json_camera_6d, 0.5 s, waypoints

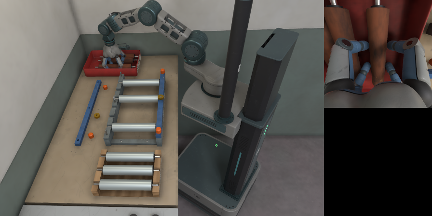R -285 -252 1553, 6 70 71, -74 51 -44, 66, tips 0 -43 157, 43 0 157, 0 43 157, -43 0 157. Base. Camera 933, -5 -70 -71
{"arm": {"position": [-0.285, -0.252, 1.553], "rotation": [0.666, 0.501, -0.553, -0.743, 0.505, -0.438], "gripper": 0.066, "thumb": [0.000, -0.043, 0.157], "index": [0.043, 0.000, 0.157], "middle": [0.000, 0.043, 0.157], "ring": [-0.043, 0.000, 0.157]}, "base": [0.000, 0.000, 0.000]}

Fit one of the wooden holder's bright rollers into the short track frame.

{"arm": {"position": [-0.287, -0.290, 1.515], "rotation": [0.666, 0.501, -0.553, -0.743, 0.505, -0.438], "gripper": 0.068, "thumb": [0.000, -0.043, 0.158], "index": [0.043, 0.000, 0.157], "middle": [0.000, 0.043, 0.158], "ring": [-0.043, 0.000, 0.158]}, "base": [0.000, 0.000, 0.000]}
